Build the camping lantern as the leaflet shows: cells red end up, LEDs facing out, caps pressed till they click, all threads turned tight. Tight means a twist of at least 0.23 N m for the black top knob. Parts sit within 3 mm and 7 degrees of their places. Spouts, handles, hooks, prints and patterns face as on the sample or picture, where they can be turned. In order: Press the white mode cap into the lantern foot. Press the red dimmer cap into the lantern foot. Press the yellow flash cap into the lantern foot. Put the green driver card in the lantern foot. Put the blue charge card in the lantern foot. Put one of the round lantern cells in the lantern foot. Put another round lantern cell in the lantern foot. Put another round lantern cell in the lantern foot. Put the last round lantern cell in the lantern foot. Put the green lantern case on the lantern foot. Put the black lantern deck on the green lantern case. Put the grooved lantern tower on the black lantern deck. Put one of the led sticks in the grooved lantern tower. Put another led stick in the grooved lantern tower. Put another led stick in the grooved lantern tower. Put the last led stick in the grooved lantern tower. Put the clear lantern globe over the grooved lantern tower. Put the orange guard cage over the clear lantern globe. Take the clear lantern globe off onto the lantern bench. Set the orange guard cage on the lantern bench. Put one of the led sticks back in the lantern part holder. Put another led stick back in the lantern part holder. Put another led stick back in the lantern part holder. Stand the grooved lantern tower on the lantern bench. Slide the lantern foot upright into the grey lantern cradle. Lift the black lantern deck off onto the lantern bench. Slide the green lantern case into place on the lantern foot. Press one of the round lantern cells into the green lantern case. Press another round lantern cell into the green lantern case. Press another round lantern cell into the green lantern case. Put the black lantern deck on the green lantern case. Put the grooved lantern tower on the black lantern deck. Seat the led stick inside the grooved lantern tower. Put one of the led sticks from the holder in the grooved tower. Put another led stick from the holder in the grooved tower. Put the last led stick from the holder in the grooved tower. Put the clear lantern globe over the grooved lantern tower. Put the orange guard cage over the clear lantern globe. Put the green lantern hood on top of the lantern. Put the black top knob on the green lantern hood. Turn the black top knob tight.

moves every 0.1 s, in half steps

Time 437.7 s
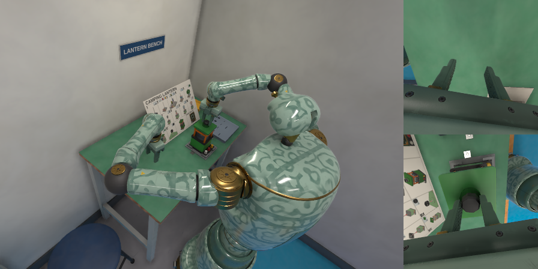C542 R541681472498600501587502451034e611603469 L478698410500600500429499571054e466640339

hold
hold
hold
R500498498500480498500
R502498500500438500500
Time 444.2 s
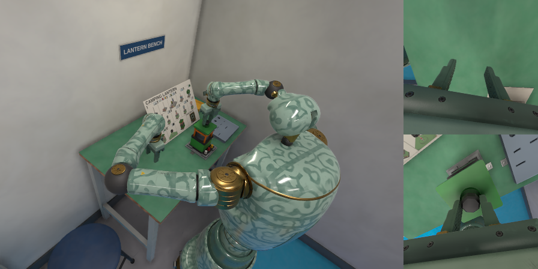C542 R542682472499600501578500563034e614615474 L478698410500600500429499571054e466640339

hold
hold
hold
hold
hold
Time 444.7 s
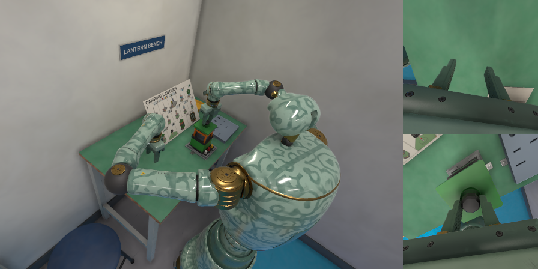C542 R542682472499600501578500562034e614615474 L478698410500600500429499571054e466640339

R500500500500504500511
hold
hold
hold
hold
hold
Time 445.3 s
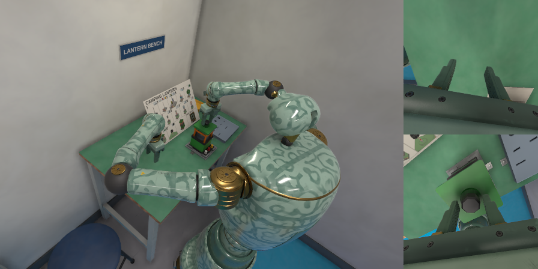C542 R542682472499600501579500561045e614614474 L478698410500600500429499571054e466640339

R502488498
R502476498
R502458500
R507446505500500500540
R525446520500500500540
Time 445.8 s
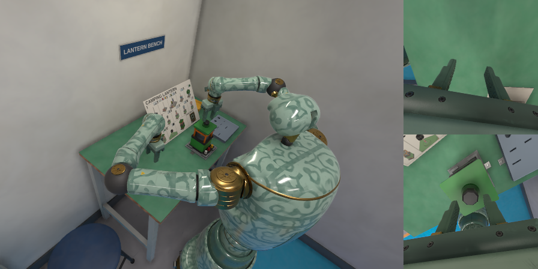C542 R542673472499600501579501561060e615610473 L478698410500600500429499571054e466640339

R548456537500500500540
R564466551500500500526
R571472556e571484513
R573478555
R573480555
